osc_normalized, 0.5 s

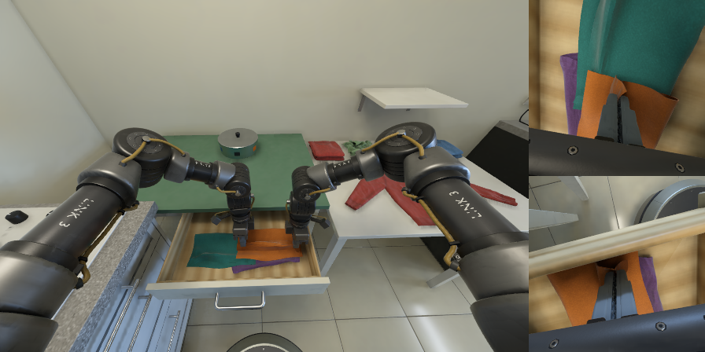R 462 -127 760, -13 0 -99, -99 -1 13, 2. L 470 71 762, -23 0 -97, 97 2 -23, 2. Base. Head -1 41. Camera 134 -2 1390, 75 -2 -66, -2 -100 0

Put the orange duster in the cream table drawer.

[-0.006, 0.001, -0.062, -0.001, -0.108, -0.001, 0.94, -0.008, -0.003, -0.063, 0.010, -0.166, 0.000, 0.95, 0.000, 0.000, 0.000, 0.000, 0.000]
